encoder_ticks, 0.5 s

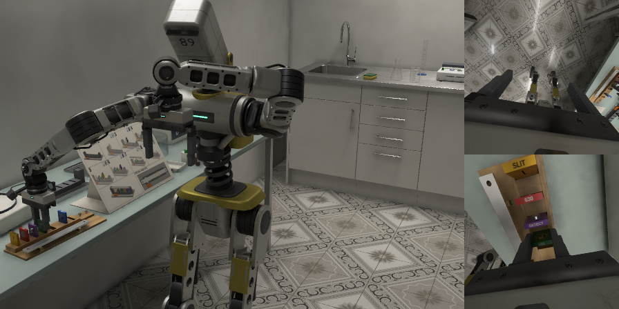R joints 91 -1 123 99 95 57 86, 330 -473 849, 0 0 -100, -10 -100 0, 35. L joints 124 29 -101 86 -61 98 -124, 449 126 1216, 0 0 -100, 0 -100 0, 110. Torso joints 470. Base. Camera 1479 832 1639, -84 -44 -32, -46 89 0
3078,2035,3452,3173,3131,2696,3032,35,3463,2381,896,3025,1357,3166,635,110,470,0,0,2048

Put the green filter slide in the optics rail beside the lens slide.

3140,2012,3404,3222,3078,2738,3036,25,3463,2381,896,3025,1357,3166,635,110,470,0,0,2048
